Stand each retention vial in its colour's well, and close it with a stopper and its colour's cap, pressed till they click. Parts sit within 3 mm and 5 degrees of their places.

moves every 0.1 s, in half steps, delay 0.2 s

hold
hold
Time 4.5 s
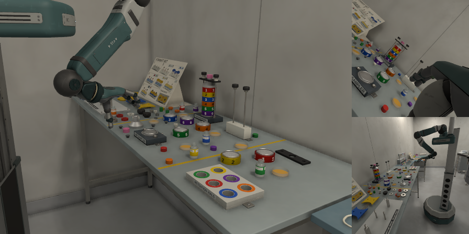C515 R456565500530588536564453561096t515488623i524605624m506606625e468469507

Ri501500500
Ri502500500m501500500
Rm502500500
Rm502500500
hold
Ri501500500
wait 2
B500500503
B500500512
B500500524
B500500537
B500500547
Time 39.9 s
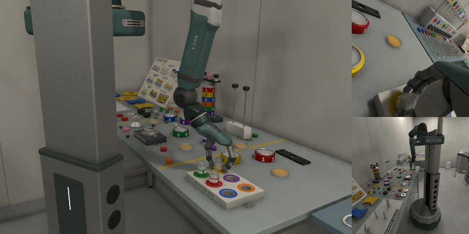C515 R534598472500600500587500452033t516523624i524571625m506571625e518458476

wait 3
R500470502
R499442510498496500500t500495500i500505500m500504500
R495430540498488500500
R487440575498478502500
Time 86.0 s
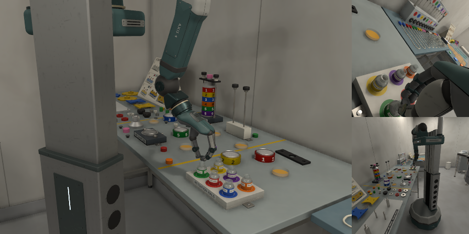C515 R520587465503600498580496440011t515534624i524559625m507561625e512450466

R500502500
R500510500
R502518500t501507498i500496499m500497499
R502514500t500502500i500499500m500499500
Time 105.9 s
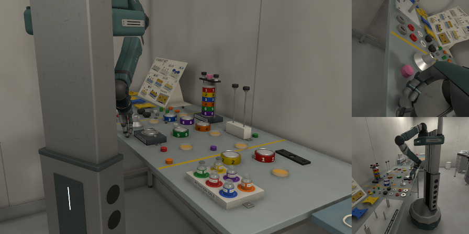C515 R450604563508600501510498600023t516528624i524566625m506566625e459489594

Rt500504500i500495500m500495500
hold
Rt500504500i500495500m500495500
Rt500504500i500495500m500495500
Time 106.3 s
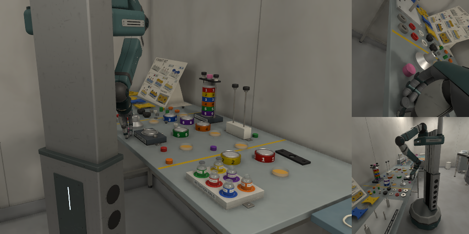C515 R450604563508600501510498600017t515530624i524562625m507562625e459489594

Rt500499500i500495500m500495500
Rt500502499i500499499m500499499
Rt501507498i499498499m500499498
Rt501512497i499498499m500498498
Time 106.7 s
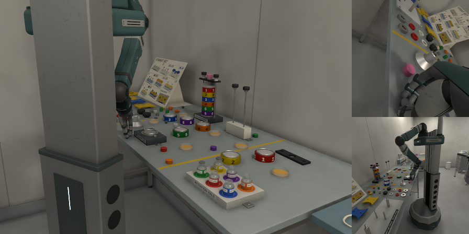C515 R450604563508600501510498600014t515530624i524558626m507558626e459489594

Ri499496498m499496498
Ri499495498m499495498
Ri499494498
Ri499495499
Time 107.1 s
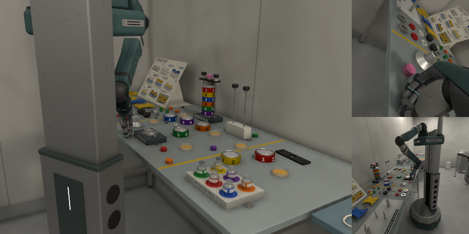C515 R450604563508600501510498600011t515533624i524559625m506560625e459489594

hold
R500494500
R500470500
R502442498
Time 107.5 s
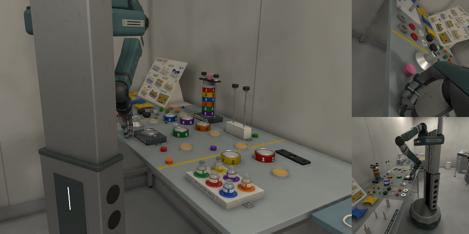C515 R450604563508600501510498600011t515533624i524559625m506559625e459489594

R517422493500510500500
R531416489500522500500
R546432484500532500500
R554456481500536500500
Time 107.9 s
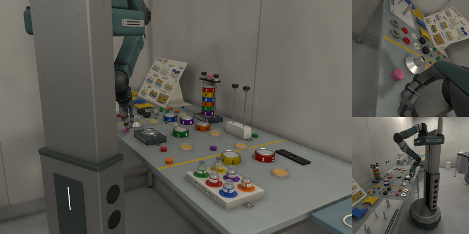C515 R452592562508600500514498599011t515533624i524559625m506559625e461482597

R558476479500538500500
R560488479500540500500
R560496477500540500500
R562500477500540500500
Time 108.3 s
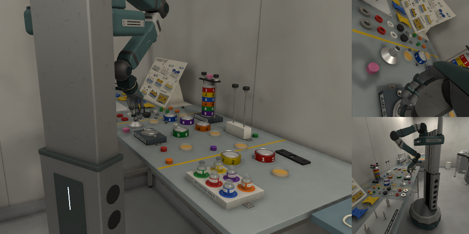C515 R462583558507600498539499592011t515533624i524559625m506559625e480474592

R564500475500538498500
R567500474500538498500
R569500472500538500500
R573500470500538500500
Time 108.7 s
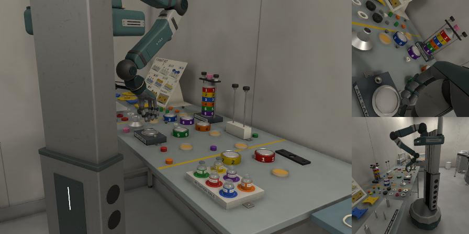C515 R475583553507600497563498578011t515533624i524559625m506559625e500472579

R577498465500540500500
R580500459500540500500
R582500453500538500500
R585500447498538500500
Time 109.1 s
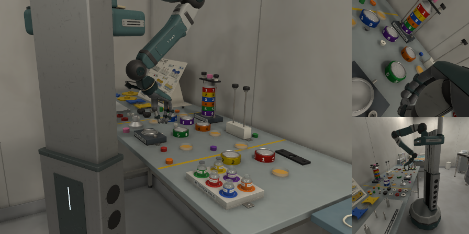C515 R492583546505600495584498554011t515533624i524559625m506559625e519464557

R586498437498538500500
R584498429500538500500
R579500419500540500500
R574500410500538500500
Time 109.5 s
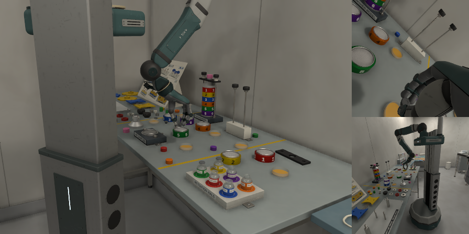C515 R509583534503600493596499530011t515533624i524559625m506559625e527456535

R565498401498538498500
R555498396498536498500
R544500391500536500500t500509497i499495498m500496499
R532500386500536500500
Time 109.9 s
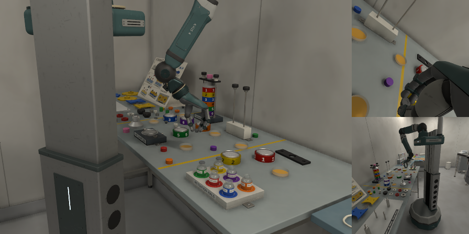C515 R521583518502600493600498506011t515533624i524559625m506559625e529451517

R518498383500536500500
R508498380498536500500
R500500382500536500500
R498500381500534500500
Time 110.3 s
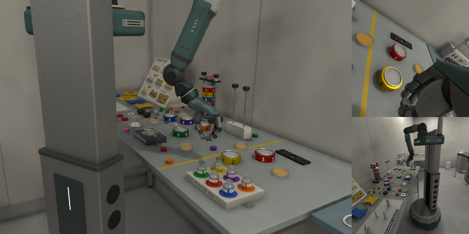C515 R527583495500600493598499480011t514533624i524559625m506559625e526447496

R498500381498532500500
R498500381498530500500
R498504385498528500500
R497510393498524500500
